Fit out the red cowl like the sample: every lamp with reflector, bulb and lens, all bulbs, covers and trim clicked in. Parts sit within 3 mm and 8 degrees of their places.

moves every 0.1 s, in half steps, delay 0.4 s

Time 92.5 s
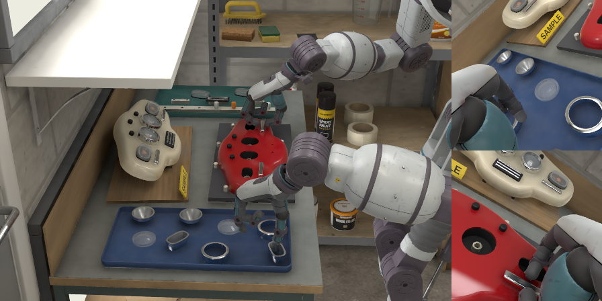C528 R523715690495600499400495509005t525540633i527576635m509555585e644682757 L514711551500600500588500452041t522484653i521400655m508446593e645674514

R496490494505502492500e472506494
R494492494505500490500e471508490
Re484506495
hold
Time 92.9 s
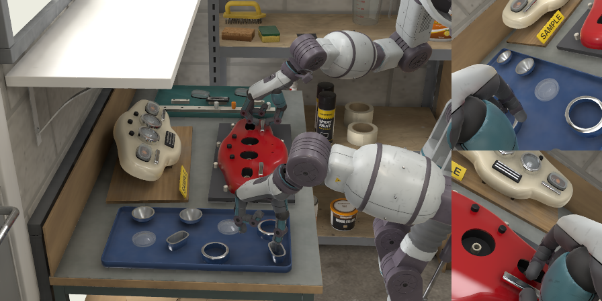C528 R523714690495600499400495509005t524540633i527576635m509554592e643682757 L514711551500600500588500452041t522484653i521400655m508446593e645674514

hold
hold
hold
Rt500502500i500499500
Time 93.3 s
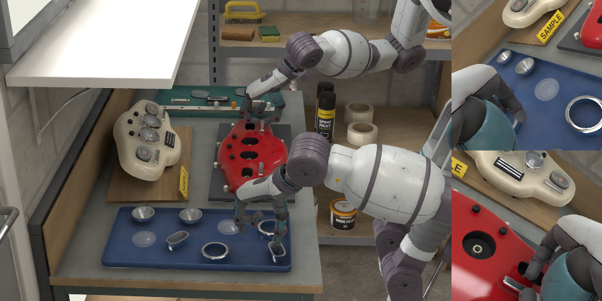C528 R523713689500600501400500509005t524540633i527576635m509554593e639683756 L514711551500600500588499452041t522484653i521400655m508446593e645673514

Rt500505500i500495500
hold
Rt500504500i501495500
Rt500503500i501495500
Rt500503500i501495500
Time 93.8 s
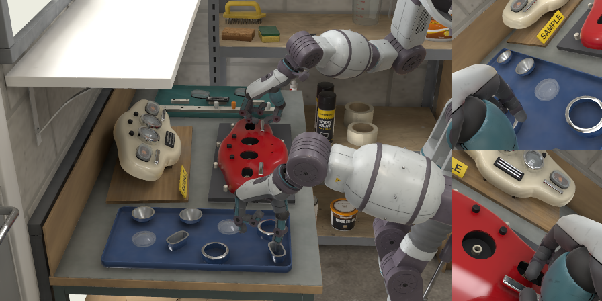C528 R523713689500600501400500509003t524541633i527575635m509554593e639683756 L514711551500600500588500452041t522484653i521400655m508446593e645674514

Rt500504500i500496500
Rt500504500
Rt500501500i499500500
R500504498t501504497i501495497m500500499
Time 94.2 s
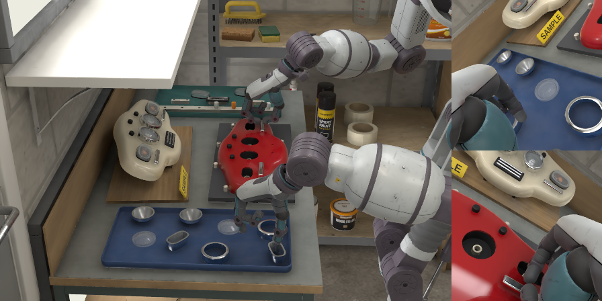C528 R523713689500600501400500509000t524546633i528568635m509554593e639683756 L514711551500600500588500452041t522484653i521400655m508446593e645674514

R500508498t500501499i500497499m500499496
R500518498
R500526500m500500496
R502534500498500500500i500499500m500500497
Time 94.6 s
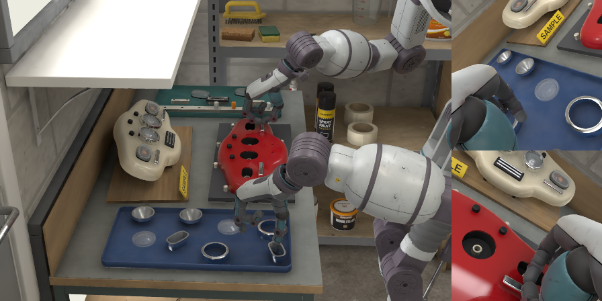C528 R523713689500600501400500509000t524549633i528566635m509554592e639683756 L514711551500600500588500452041t522484653i521400655m508446593e645674514

R502542500t501509496i501493497m500501497
R502546500t503516493i503486493m500501497
R502550500t503519491i503483491m500500496
Ri503484492m500500496
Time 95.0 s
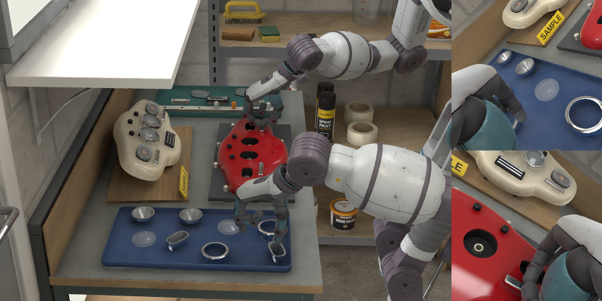C528 R522715689499600500400499509000t524548632i528564633m509554587e640683755 L515711551500600500588500452041t522484653i521400655m508446593e645673514

Rm500500496
R502548502
Rm500501498
R502546502i503484493
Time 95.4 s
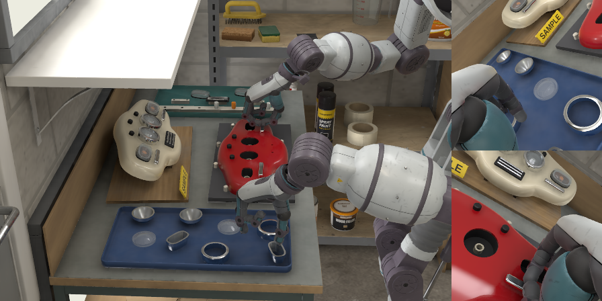C528 R522715689498600499400498509000t524549630i529564631m509554583e640683755 L515711551500600500588500452041t522484653i521400655m508446593e645673515

R502534502t502512496i501490497m500500502
R502520502t501501501i499502502m500500507
R502508502t500492503i497511504m499500507
R500496502t500490504i495513505m499500508
R500488502t500489504i496512504m500500507
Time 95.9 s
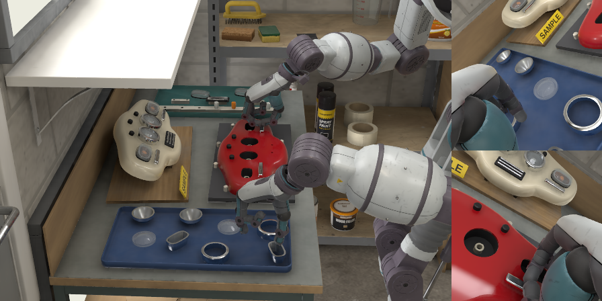C528 R522715689499600499400499509000t524550630i530564631m509555580e640683755 L515712551500600500588500452041t522484653i521400655m508446593e645674514

R500486502502500500500t500492503i497509503m500499505
R500490500t500498501i499502501m500500502
Rt500501500i500499500m500500501
hold
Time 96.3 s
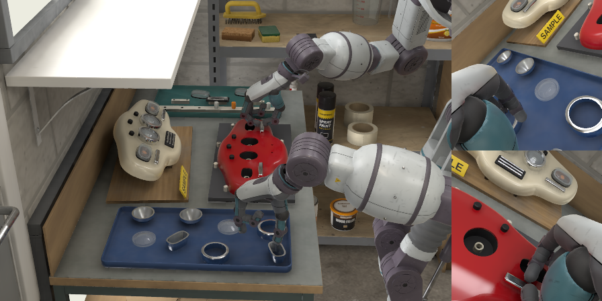C528 R523715689500600500400500509001t524543632i527573635m508555589e640684755 L514711551500600500588500452041t522484653i521400655m508446593e645674514

Rt500502499
hold
hold
R502502500
hold
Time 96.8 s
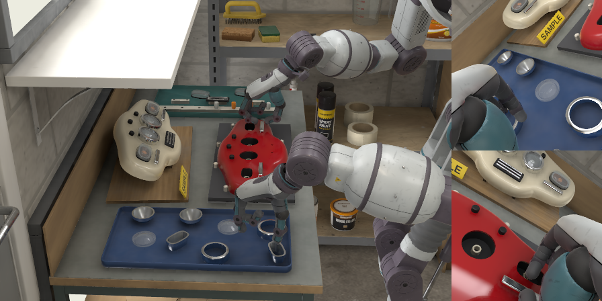C528 R523713689500600501400500509006t524540634i526577636m509555593e639684755 L514711551500600500588500452041t522484653i521400655m508446593e645674514

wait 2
R502492500t500496500i500503499
R502482500t500492500i499507499
R500476500t500489502i499510500e487496509
R500480500t500491501i499509500
R500488500t500495500
R500496500
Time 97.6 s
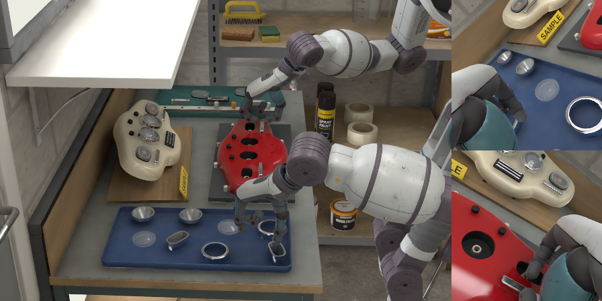C528 R523711689500600500400499509008t524538633i526578635m509555593e639684755 L514711551500600500588500452041t522484653i521400655m508446593e645674514

hold
hold
Ri500500501
Rt501497505i499504507
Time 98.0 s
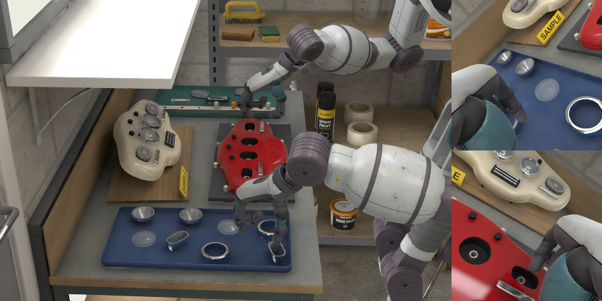C528 R523708689500600501400500509023t524528634i525588635m509555593e637683756 L514711551500600500588500452041t522484653i521400655m508446593e645674514

Rt500486515i497517516
Rt502471519i497531517
Rt500467513i498529510
Rt498475503i500521500
Rt496488498i500509498
Rt497494498
